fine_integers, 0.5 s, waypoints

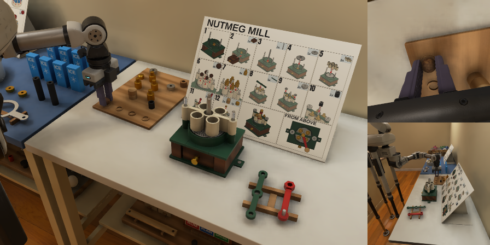R 700 2 29, 0 0 -100, 99 -17 0, 21. Base. Camera -114 -543 645, 75 27 -60, 33 -95 -1
69996,238,2885,24015,20201,15,2082,0,0,0

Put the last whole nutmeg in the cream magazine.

69941,19,4383,24019,20204,17,0,-4,-4,0
